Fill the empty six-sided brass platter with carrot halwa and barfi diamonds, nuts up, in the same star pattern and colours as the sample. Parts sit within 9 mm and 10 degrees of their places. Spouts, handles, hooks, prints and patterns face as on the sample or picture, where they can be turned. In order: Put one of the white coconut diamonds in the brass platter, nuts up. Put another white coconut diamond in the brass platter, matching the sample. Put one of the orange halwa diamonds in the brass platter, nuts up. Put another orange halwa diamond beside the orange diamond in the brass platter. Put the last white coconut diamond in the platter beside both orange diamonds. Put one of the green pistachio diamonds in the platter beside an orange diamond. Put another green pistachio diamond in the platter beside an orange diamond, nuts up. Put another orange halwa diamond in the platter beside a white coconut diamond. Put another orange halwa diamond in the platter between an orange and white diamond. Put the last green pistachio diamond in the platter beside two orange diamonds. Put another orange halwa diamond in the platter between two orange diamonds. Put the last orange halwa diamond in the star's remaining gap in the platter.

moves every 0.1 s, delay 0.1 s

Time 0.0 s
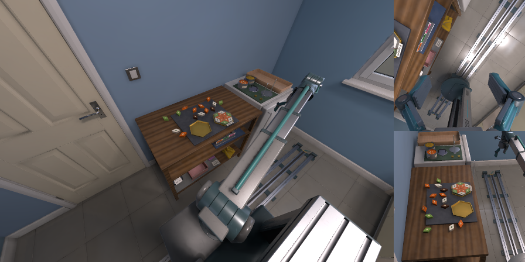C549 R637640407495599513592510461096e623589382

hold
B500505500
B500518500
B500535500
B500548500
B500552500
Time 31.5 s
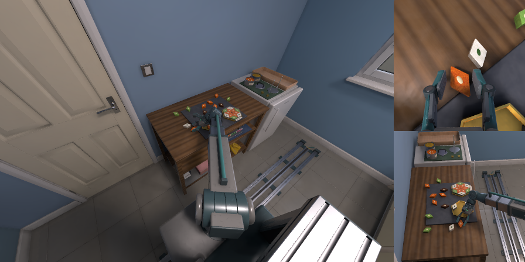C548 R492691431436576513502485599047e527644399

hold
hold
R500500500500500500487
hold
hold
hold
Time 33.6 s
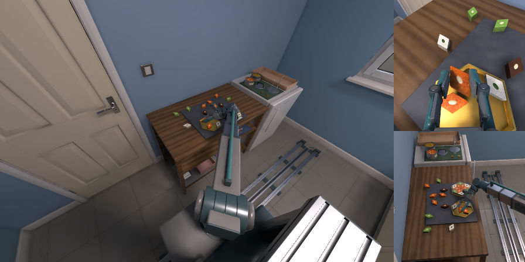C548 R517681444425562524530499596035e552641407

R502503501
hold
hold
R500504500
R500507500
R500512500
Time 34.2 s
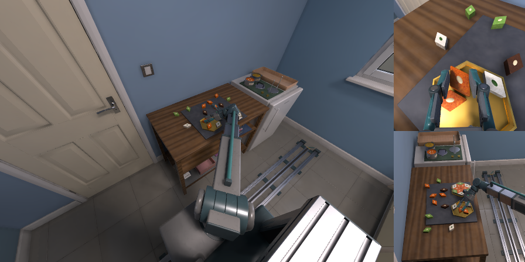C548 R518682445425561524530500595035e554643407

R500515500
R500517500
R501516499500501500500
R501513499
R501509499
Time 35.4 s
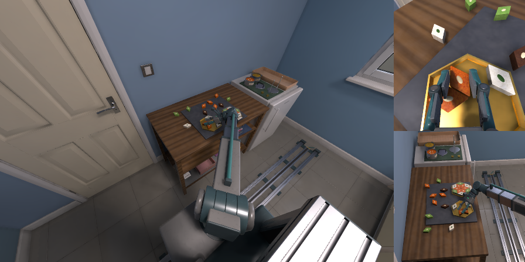C548 R518690445425561525531500595035e554650407

hold
hold
hold
hold
R500497500
R500491500
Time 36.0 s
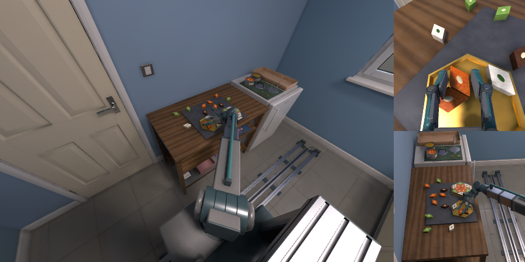C548 R518690445425561525531500595042e554650407

R494483500499500499500
R485474499498501497500
R470472499497502494505
R454476498497503491500
R443484497496504489500
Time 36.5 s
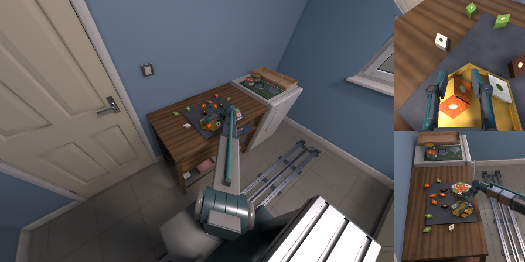C548 R513682444428565524532500595043e550643406

R436492497495505487500
R434499497495505487500
R435505497495505487500
R444511497496504489500
R460515498498503492500
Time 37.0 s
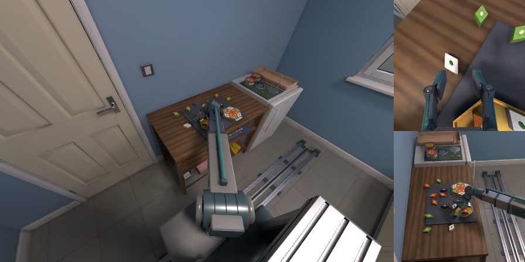C548 R488680443441577524538501593047e524634405

R476515498499502495500
hold
hold
R498502500
hold
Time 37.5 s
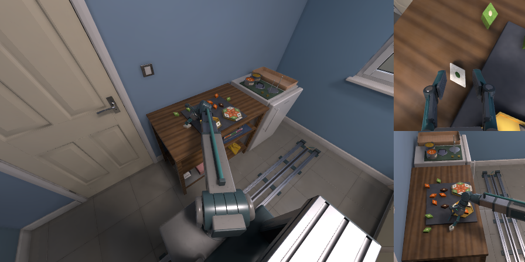C548 R480684443446581524540500592047e512636404

hold
R500500500
R499503500
R496508500
R493513500
R491516500
R492516500
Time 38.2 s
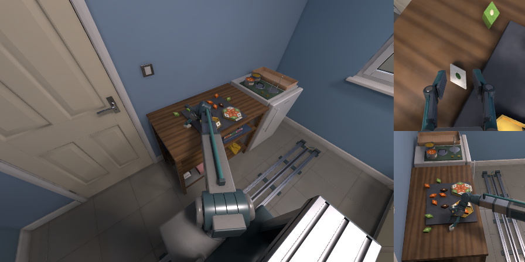C548 R479686443446581524540500592047e511638404

R495515500
R498513500
R499510500
R500507500
hold
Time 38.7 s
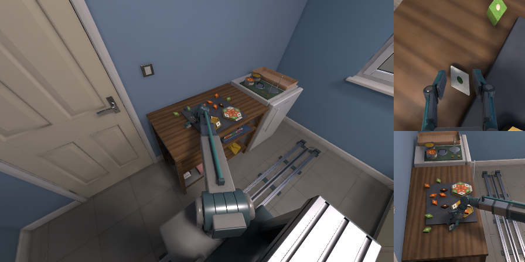C548 R477692443446581524540500592047e510642405

hold
hold
hold
R500500500500500500487
hold
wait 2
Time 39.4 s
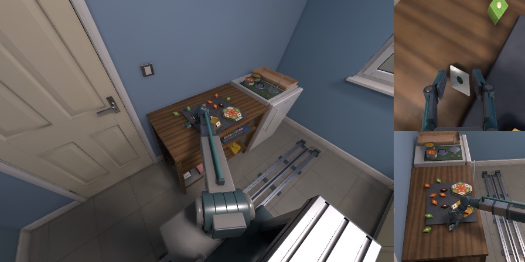C548 R477693443446581524540500592043e510643405

hold
hold
R500496500
R500489500
R502477500500501500500
R505463499500504500500
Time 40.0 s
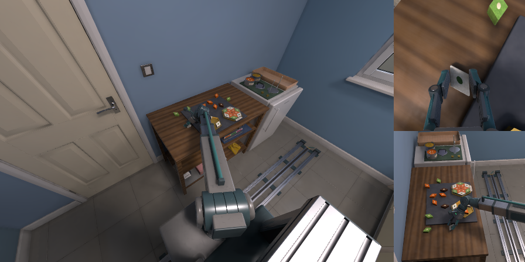C548 R477692443446581524540500592035e510642405

R512458498500509500500
R521463496500516500500
R528474495500521500500
R533483494500525500500
R534490493500526500500
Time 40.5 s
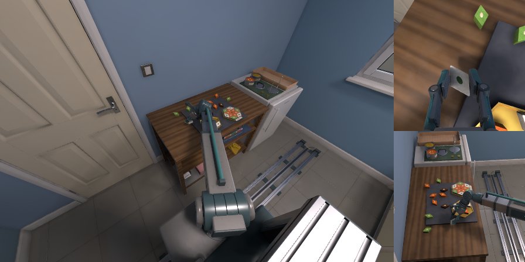C548 R482679442450581531552500585035e512631400

R535494493500527500500
R536497493500527500500
R536499493501527500500
R536500493501527500500
R535502493501526500500
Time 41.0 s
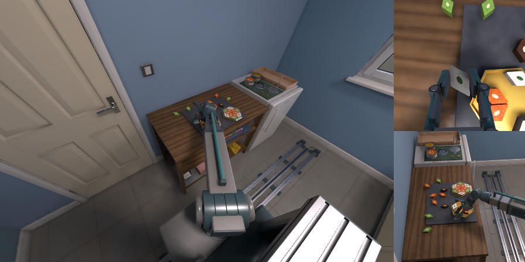C548 R496676439464581546578500562035e517629388

R535504494500526500500
R535506494500526500500
R531509494500523500500
R525512495500519500500
R516512496500513499500
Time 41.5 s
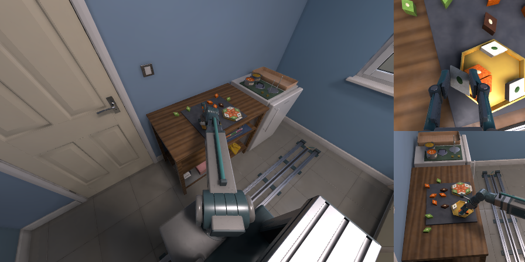C548 R509678437481581556595500532035e520630380

R509508498
hold
R501501500500501500500
hold
hold
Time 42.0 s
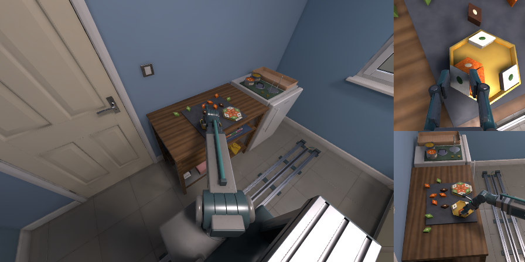C548 R514681436488581558598500521035e520633378

hold
R500503500
R500507501
R500512501
R500515501
R501515501
R502512501
